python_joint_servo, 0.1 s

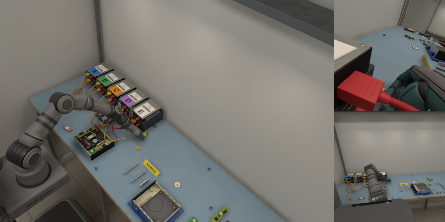R joints -18 59 -26 80 137 -36 -32, 621 -123 2, 47 -11 -87, -14 -99 5, 0, tips 15 30 91, 16 44 92, 6 37 62. Torso joints 564. Base. Camera -51 -797 1203, 55 43 -72, 69 -72 10
arm.servo_j([-0.318, 1.037, -0.452, 1.391, 2.399, -0.634, -0.557])
arm.gripper.move(0.000)
arm.move_thumb(0.015, 0.030, 0.091)
arm.move_index(0.016, 0.044, 0.092)
arm.move_middle(0.006, 0.037, 0.062)
torso.move(0.564)
base.move(0.000, 0.000, 0.000)

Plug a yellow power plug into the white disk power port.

arm.servo_j([-0.317, 0.972, -0.458, 1.444, 2.386, -0.631, -0.576])
arm.gripper.move(0.001)
arm.move_thumb(0.015, 0.035, 0.091)
arm.move_index(0.017, 0.039, 0.091)
arm.move_middle(0.005, 0.037, 0.062)
